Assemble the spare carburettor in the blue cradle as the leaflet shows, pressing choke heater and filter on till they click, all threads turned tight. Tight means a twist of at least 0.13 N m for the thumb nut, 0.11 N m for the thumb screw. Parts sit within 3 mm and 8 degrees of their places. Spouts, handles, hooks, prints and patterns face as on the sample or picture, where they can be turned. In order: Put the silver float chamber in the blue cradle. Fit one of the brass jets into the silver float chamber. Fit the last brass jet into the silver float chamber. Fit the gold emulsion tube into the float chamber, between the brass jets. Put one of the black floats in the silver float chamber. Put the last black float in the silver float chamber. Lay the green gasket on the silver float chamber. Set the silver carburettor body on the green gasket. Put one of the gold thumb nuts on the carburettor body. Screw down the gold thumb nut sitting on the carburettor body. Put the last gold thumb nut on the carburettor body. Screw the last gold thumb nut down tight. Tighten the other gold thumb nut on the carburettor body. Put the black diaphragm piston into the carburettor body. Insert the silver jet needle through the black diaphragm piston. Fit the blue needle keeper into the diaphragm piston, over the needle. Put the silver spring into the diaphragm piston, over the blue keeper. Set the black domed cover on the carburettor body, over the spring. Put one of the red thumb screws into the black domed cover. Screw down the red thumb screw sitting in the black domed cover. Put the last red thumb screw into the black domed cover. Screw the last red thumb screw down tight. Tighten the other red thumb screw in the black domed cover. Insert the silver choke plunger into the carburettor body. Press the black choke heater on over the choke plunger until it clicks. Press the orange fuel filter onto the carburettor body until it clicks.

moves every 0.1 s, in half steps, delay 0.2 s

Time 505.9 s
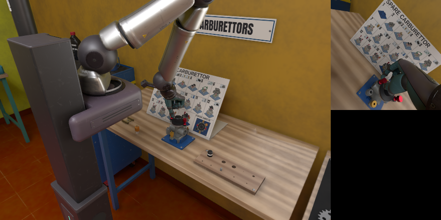C529 R505630478500600500544500590000t507536624i523555625m507545569r490542562l478540556e524500423

Rt510510496i496491496
hold
Rt508512496
Ri500489496
Rt503499500i499502500
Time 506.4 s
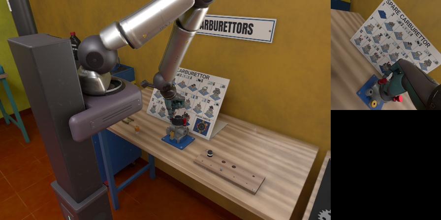C529 R505630478500600500544500590004t514533624i517558625m507545569r490542562l478540556e524500423

Rt502496500i499505500
Rt500496500
Rt496497500i503503500
Rt490501500i508499500
Rt488505500i511496500
